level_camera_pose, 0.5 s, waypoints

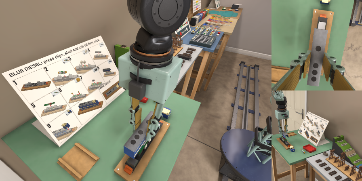R 30 379 285, -2 100 -1, 84 1 -54, 34. Camera 505, 1 62 78, 100 -1 0
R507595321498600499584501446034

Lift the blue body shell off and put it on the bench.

R490596340499600499584500446026
